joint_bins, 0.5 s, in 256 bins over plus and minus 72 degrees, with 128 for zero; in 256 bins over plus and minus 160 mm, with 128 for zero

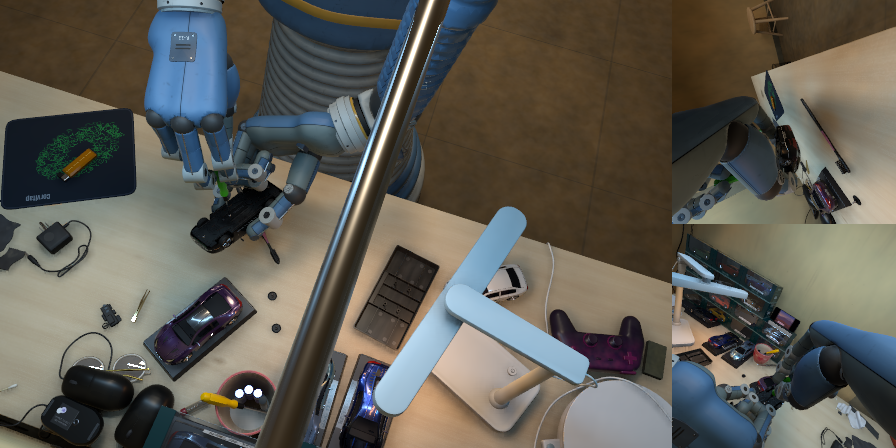R joints 122 15 36 130 20 57 -39, 599 -31 225, 24 16 -96, 94 21 27, 0, tips 27 63 197, 42 86 199, 11 89 199, -19 69 90. L joints 107 -5 10 117 -42 66 -98, 605 -6 99, 88 -25 -40, 34 92 17, 32, tips 27 -37 198, 27 -117 199, 11 -72 101, -19 -69 90. Torso joints 326. Camera 1005 231 993, -44 -8 -90, -31 95 6

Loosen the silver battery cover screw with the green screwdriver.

128 145 125 111 78 67 104 0 128 128 128 128 128 128 128 128 128 128 128 128 128 128 128 128 128 128 128 28 128 128 128 128 128 128 128 128 128 128 128 128 127
